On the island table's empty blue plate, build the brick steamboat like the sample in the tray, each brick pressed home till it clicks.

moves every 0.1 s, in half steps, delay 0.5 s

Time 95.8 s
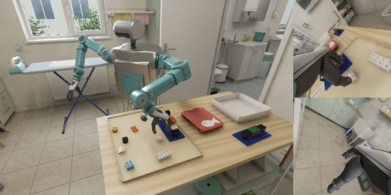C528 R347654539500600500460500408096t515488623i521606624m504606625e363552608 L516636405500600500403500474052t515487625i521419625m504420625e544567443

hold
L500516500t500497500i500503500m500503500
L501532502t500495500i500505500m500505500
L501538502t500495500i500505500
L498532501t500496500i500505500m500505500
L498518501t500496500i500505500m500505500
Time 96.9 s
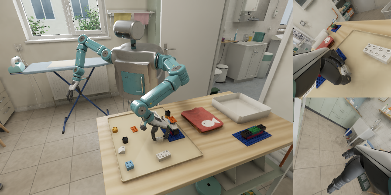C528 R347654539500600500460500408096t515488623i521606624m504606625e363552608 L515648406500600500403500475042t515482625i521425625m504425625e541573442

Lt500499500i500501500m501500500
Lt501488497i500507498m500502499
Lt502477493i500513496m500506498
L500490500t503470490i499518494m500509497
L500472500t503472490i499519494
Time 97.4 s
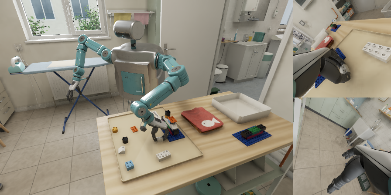C528 R347654539500600500460500408096t515488623i521606624m504606625e363552608 L515649406500600500403500475029t515476625i521432626m504431625e541574442

L502448499t503472490i499520493m501511496
L507428499500504500500
L523410502500512500500e536446512
L542398504500522500500e555430522
L569406508500530500500e578430534
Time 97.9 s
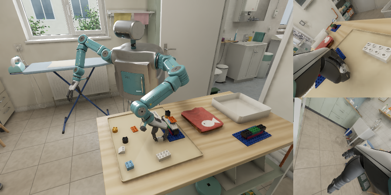C528 R347654539500600500460500408096t515488623i521606624m504606625e363552608 L515648406500600500403500475026t515474624i521433625m504432625e541574442

L596428509502534499500e598454543
L615456511502536499500e613484554
L624478511502536499500
L627494512500536500500
L630496512500534500500
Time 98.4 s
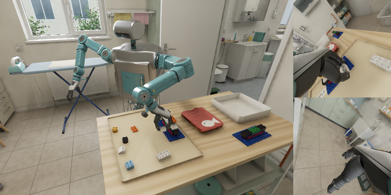C528 R347654539500600500460500408096t515488623i521606624m504606625e363552608 L520628406500600500401500483025t515473624i521433625m505432625e549562445

L631500513499534498500
L630502512499536498500
L627502512502536499500
L630500512502536499500
L630500512499536498500e539570590
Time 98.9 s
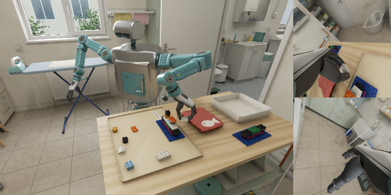C528 R347655539500600500460500408096t515488623i521606624m504606625e363552608 L546617408500600500401500512025t515473624i521433625m505432625e578559460

L631502513499534498500
L631500513500534497500
L630500512502536499500
L630500512499538498500e505530543
L628502513499536498500e502522527
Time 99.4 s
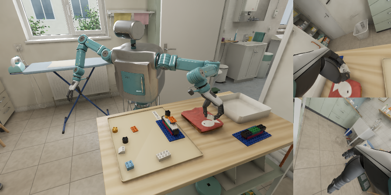C528 R347654539500600500460500408096t515488623i521606624m504606625e363552608 L583617412499600500411499546025t515473624i521433625m505432625e600579485

L627506512499536498500e501510510
L625512510500536497500e499498493
L617524509499534498500
L600540508499530498500
L573554507500522497500
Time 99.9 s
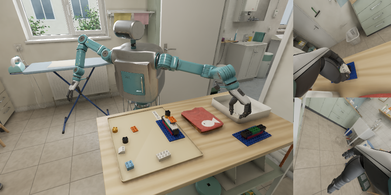C528 R347654539500600500460500408096t515488623i521606624m504606625e363552609 L617617415499600500431499572025t515473624i521433625m505432625e604590503

L544560503
L521556501
L507544499500502500500
L502530499
hold
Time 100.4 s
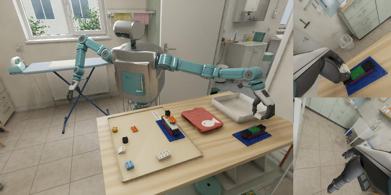C528 R347654539500600500460500408096t515488623i521606624m504606625e363552608 L649622418499600500455500589025t515473624i521433625m505432625e604589500

L499502498
hold
hold
L497504503497500500500
L497510505
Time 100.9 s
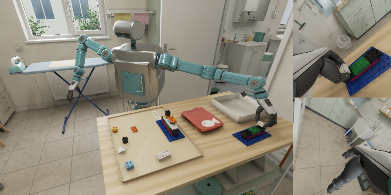C528 R347654539500600500460500408096t515488623i521606624m504606625e363552608 L655634419500600500460500592025t515473624i521433625m505432625e603589497

L499510506497500500500
L501508502
L500506500
L499508498
L499510498
L500512500501500502500
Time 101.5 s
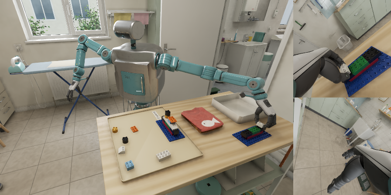C528 R347654539500600500460500408096t515488623i521606624m504606625e363552608 L655636419500600499460501592025t515473624i521433625m505432625e603590498

L500518500503500503500
L503522500505500506500
L503524500506500508500
L503524500505500506500m500509497
L501526504498500501500
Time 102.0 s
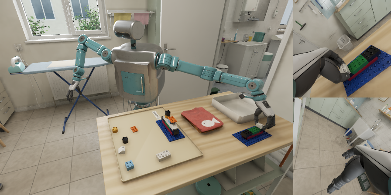C528 R347654539500600500460500408096t515488623i521606624m504606625e363552608 L655638419500600498460502592025t515473624i521433625m505433625e603591499

L501522507493500498500
L501512507496500495500
L500502503503500495500
L500502503
L500502503503500497500
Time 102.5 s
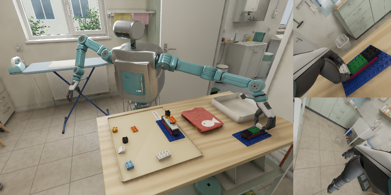C528 R347655539500600500460500408096t515488623i521606624m504606625e363552608 L655639418496600500460498592025t515475624i520435625m505434624e602589494

hold
hold
hold
L501500502t501485497i500509498m500505499
L501500502498500501500t499500500i500501500m500501500
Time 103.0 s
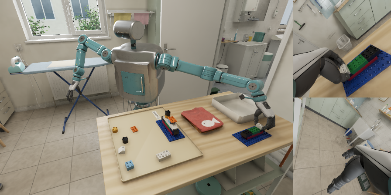C528 R347655539500600500460500408096t515488623i521606624m504606625e363552608 L655639419500600499461501592025t515474624i520434625m504433624e603591498

Lt500501500i500499500m500499500
L500500500t500501500i500498500m500498500
Lt500501500i500498500m500498500
L500500500499500498500t500502500i500498500m500497500
Lt500508499i500492500m500492500
Lt500510500i500489500m500489500
